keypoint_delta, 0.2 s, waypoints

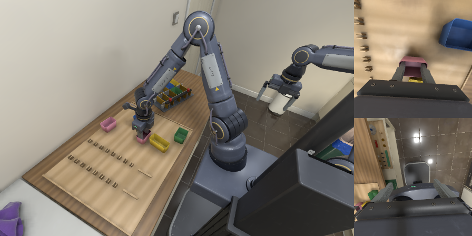R 498 411 580, 0 100 0, 90 0 -43, 110. L -69 642 514, 0 100 0, 45 0 89, 41. Base. Camera 695, 10 70 71, 99 -15 0

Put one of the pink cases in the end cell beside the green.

R500500500 L499468501503500504499500496 B500500500
